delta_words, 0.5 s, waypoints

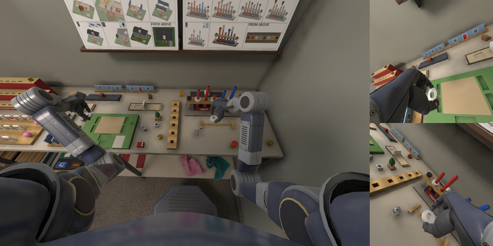R 147 498 370, -10 99 -5, -35 1 94, 19, tips 16 23 125, 15 69 125, 7 45 63, -10 43 56, -22 42 51. L -478 481 376, 2 100 1, 35 0 -94, 18, tips 14 -23 125, 15 -68 126, 6 -45 63, -10 -43 56, -22 -42 51. Base. Camera 610, 0 83 56, 100 0 0

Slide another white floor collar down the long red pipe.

R left 1 tipaway 1 close 16t499512497i502488497m500500500r500499500l500500500 L right 0 tipaway 0 close 15t502487497i502513497m500500500r500500500l501500501 B494421499
